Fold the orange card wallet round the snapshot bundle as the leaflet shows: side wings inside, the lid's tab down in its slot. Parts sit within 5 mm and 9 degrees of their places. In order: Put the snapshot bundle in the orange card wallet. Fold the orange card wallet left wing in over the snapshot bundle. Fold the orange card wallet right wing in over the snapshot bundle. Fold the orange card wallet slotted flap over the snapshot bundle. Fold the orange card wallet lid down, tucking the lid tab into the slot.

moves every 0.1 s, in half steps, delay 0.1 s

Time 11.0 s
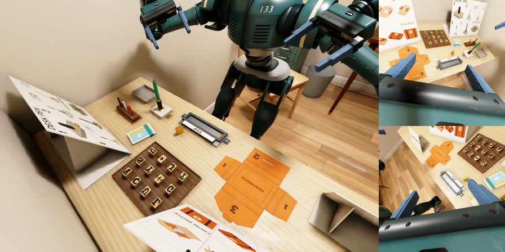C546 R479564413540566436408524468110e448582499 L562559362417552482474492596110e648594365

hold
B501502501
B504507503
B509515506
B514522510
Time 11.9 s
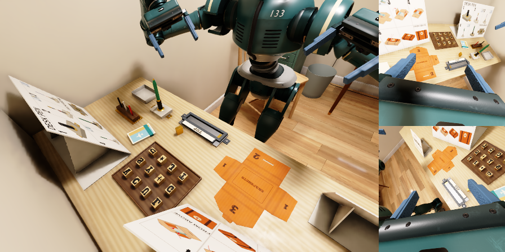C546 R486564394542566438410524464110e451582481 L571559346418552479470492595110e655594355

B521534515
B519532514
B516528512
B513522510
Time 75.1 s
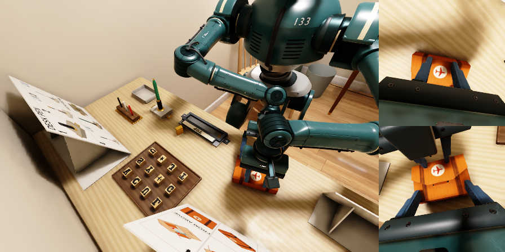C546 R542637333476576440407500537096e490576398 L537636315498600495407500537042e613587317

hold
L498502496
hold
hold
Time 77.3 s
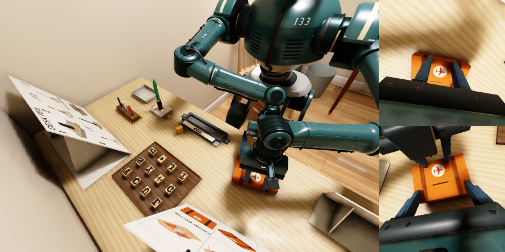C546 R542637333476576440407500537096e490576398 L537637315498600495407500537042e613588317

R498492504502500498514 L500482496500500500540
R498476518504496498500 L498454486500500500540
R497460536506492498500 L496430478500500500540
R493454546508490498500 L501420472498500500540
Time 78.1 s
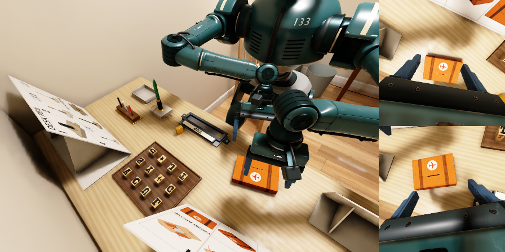C546 R539624345483581444404500529110e481569404 L539614307495599490409499541094e613578315

R469466541508488498500 L541440467480514510500e560466493
R473472533508488498500 L541452471480514510500
R479480524508490498500 L530470481482512508500
R490490512 L518484488488508506500
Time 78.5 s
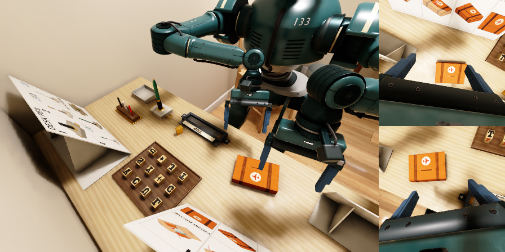C546 R533617353489584447402500521110e472562413 L547602301486596476413500550110e624573314

hold
R500502500500500500500 L500500500500500500500
hold
hold
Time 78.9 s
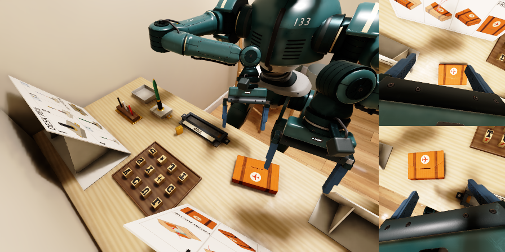C546 R532617354490585448402500519110e470561415 L549601300484595473414500552110e628572314

hold
hold
hold
hold
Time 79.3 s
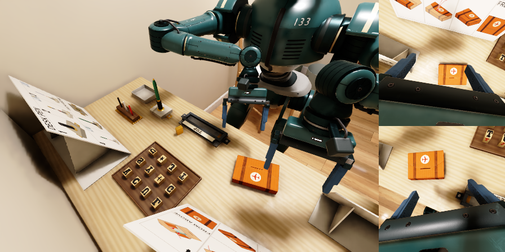C546 R532617354490585448402500519110e470561415 L548601300484595473414500552110e628572314

hold
hold
hold
hold
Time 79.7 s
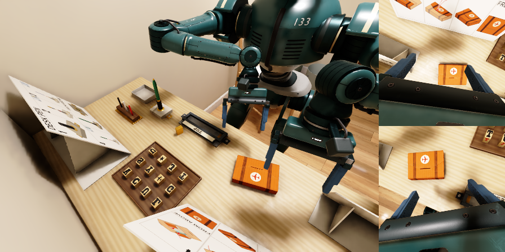C546 R532617354490585448402500519110e470561415 L548601300484595473414500552110e628572314

done
